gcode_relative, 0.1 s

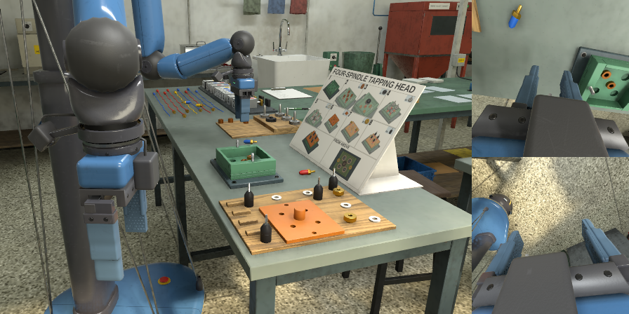R 258 -698 156, 0 0 -100, 0 -100 0, 94. L 379 121 122, 0 -1 -100, 35 -94 1, 36. Base. Camera 412 -1113 415, -4 94 -33, 100 4 0

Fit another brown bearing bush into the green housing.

T2 G91 G1 X-0.2 Y23.1 Z-3.5
